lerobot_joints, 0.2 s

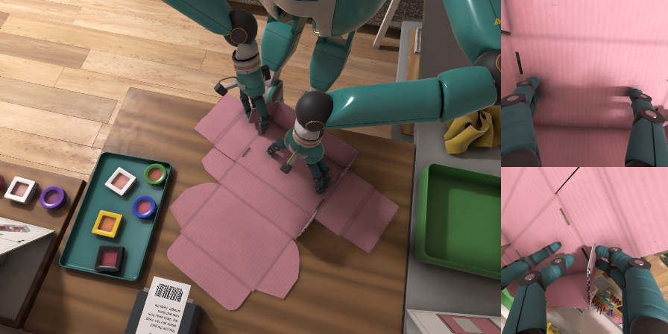R joints 112 38 -106 116 -120 46 65, 411 42 41, 24 32 -92, -57 -72 -40, 30, tips 0 -24 146, 12 23 147, -12 23 147. L joints 87 60 -81 106 -103 72 -33, 475 176 16, 7 -1 -100, -19 -98 -1, 126, tips 0 76 145, 12 -74 147, -12 -75 146. Torso joints 442. Base. Camera 822 241 817, -34 -19 -92, -46 89 -1
{"right_j1.pos": 111.9, "right_j2.pos": 37.9, "right_j3.pos": -105.9, "right_j4.pos": 116.4, "right_j5.pos": -120.2, "right_j6.pos": 46.1, "right_j7.pos": 65.2, "right_grip.pos": 24, "right_thumb_x.pos": 0.0, "right_thumb_y.pos": -24.1, "right_thumb_z.pos": 145.6, "right_index_x.pos": 11.5, "right_index_y.pos": 23.5, "right_index_z.pos": 146.9, "right_middle_x.pos": -11.5, "right_middle_y.pos": 23.3, "right_middle_z.pos": 147.0, "left_j1.pos": 86.6, "left_j2.pos": 59.7, "left_j3.pos": -81.0, "left_j4.pos": 105.9, "left_j5.pos": -102.7, "left_j6.pos": 72.3, "left_j7.pos": -33.4, "left_grip.pos": 100, "left_thumb_x.pos": 0.0, "left_thumb_y.pos": 76.3, "left_thumb_z.pos": 144.7, "left_index_x.pos": 11.5, "left_index_y.pos": -73.8, "left_index_z.pos": 146.6, "left_middle_x.pos": -11.5, "left_middle_y.pos": -75.4, "left_middle_z.pos": 145.6, "t1.pos": 442.4, "forward.pos": 0.0, "left.pos": 0.0, "turn_left.pos": 0.0}

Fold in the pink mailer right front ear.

{"right_j1.pos": 115.4, "right_j2.pos": 38.2, "right_j3.pos": -110.6, "right_j4.pos": 112.0, "right_j5.pos": -111.2, "right_j6.pos": 32.7, "right_j7.pos": 41.7, "right_grip.pos": 24, "right_thumb_x.pos": 0.0, "right_thumb_y.pos": -24.2, "right_thumb_z.pos": 145.6, "right_index_x.pos": 11.5, "right_index_y.pos": 22.1, "right_index_z.pos": 146.8, "right_middle_x.pos": -11.5, "right_middle_y.pos": 22.3, "right_middle_z.pos": 146.0, "left_j1.pos": 85.8, "left_j2.pos": 59.4, "left_j3.pos": -81.4, "left_j4.pos": 105.2, "left_j5.pos": -103.4, "left_j6.pos": 71.2, "left_j7.pos": -33.8, "left_grip.pos": 94, "left_thumb_x.pos": 0.0, "left_thumb_y.pos": 72.7, "left_thumb_z.pos": 146.4, "left_index_x.pos": 11.5, "left_index_y.pos": -72.5, "left_index_z.pos": 146.9, "left_middle_x.pos": -11.5, "left_middle_y.pos": -64.5, "left_middle_z.pos": 149.6, "t1.pos": 441.0, "forward.pos": 0.0, "left.pos": 0.0, "turn_left.pos": 0.0}
